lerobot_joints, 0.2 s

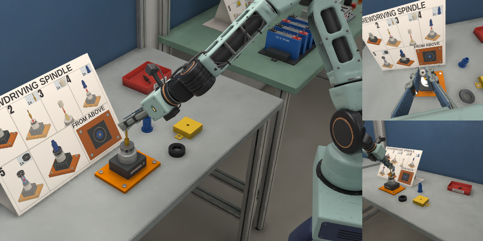R joints 56 41 70 123 -110 44 -79, 616 -42 182, 69 -16 -71, -24 -97 -1, 18. Torso joints 381. Camera 259 983 977, 16 -79 -59, -97 -22 3
{"j1.pos": 55.5, "j2.pos": 40.9, "j3.pos": 70.2, "j4.pos": 122.7, "j5.pos": -110.0, "j6.pos": 43.7, "j7.pos": -79.2, "grip.pos": 13, "t1.pos": 381.4}

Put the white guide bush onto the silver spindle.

{"j1.pos": 55.3, "j2.pos": 41.2, "j3.pos": 70.0, "j4.pos": 122.9, "j5.pos": -110.7, "j6.pos": 43.8, "j7.pos": -78.7, "grip.pos": 0, "t1.pos": 381.4}
